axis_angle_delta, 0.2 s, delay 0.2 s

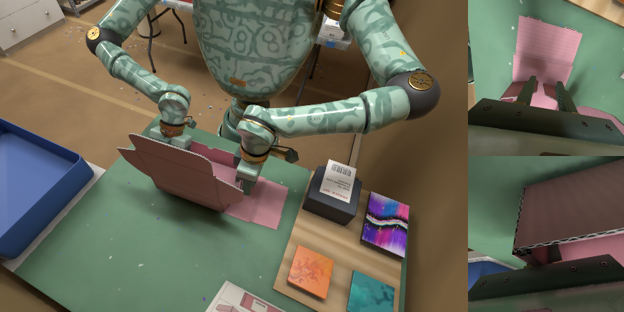R 493 -78 841, 51 0 -86, -5 100 -2, 10. L 465 178 895, 9 1 -100, 99 5 9, 40. Base. Camera 780 269 1474, -53 -23 -81, -42 91 1

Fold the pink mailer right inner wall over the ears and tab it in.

right position: 0.2 0.0 -1.3; rotation: 0.22 -0.92 -0.32 2.6; gripper: 0.7
left position: 0.5 -4.8 -3.0; rotation: 0.32 -0.94 -0.07 0.5; gripper: 5.5
base: 0.0 0.0 0.0
